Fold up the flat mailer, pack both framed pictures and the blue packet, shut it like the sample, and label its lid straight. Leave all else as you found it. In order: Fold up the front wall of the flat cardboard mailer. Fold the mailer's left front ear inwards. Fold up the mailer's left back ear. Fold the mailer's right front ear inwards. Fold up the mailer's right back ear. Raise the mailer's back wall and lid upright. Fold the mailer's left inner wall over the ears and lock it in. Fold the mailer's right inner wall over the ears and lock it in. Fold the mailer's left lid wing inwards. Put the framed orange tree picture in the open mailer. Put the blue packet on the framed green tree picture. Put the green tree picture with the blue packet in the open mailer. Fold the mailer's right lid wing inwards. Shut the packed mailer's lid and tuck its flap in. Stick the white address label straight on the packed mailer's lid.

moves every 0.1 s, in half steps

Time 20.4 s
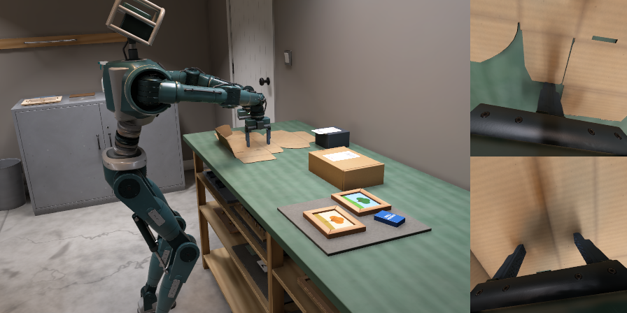C518 R518638724500600500596500529090e490566657 L510637788501599515402504481000e440561785

L507492484504500470500
L506488482500490466500
L506484479492482470500
L508478475482480482500
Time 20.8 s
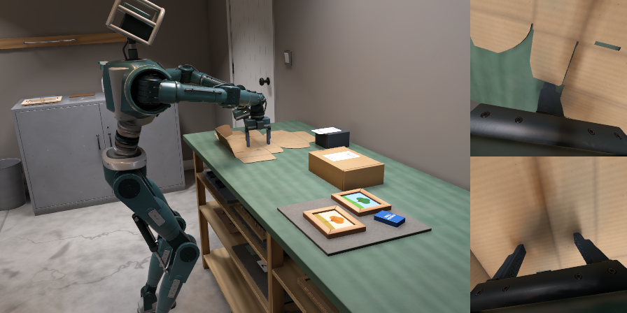C518 R518638724500600500596500529090e490566657 L510633788521596518408526472000e431557794

L508472469472482492500
L512464458465492499500
L517460449462500501500e498490501
L519470439463502500500
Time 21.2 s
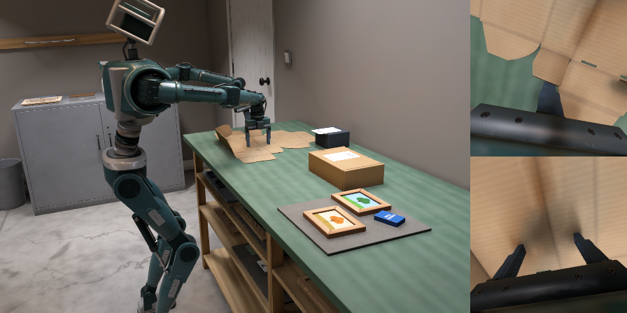C518 R518638724500600500596500529090e490566657 L511625782522598499410520461000e428555796

L522482439467500502500
L521498442473492502500
L521512442479482503500
L520528443484474503500
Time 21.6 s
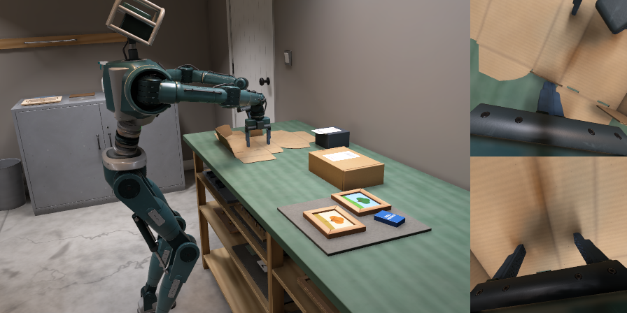C518 R518638724500600500596500529090e490566657 L516624767522596481414510450000e432558793

L517540449488468505540
L512548458491464505500
L508548469492464507500e511514485
L504544480491466508500e512512487
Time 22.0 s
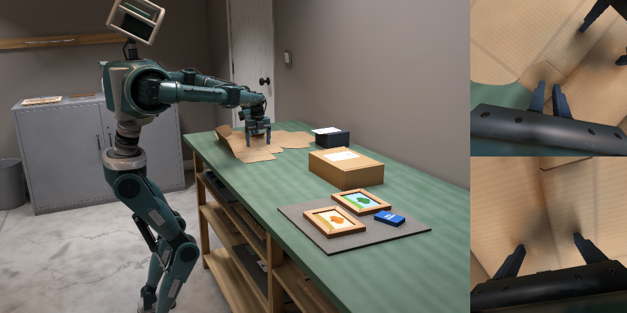C518 R518638724500600500596500529090e490566657 L517632760524595481427504431015e435562790

R497528497 L503528492491464508500
R493494492505498496500 L497484518497456508500
R485456486508500493500e526464444 L487442535501450510500
R468426475511500491500 L458440515502446509500
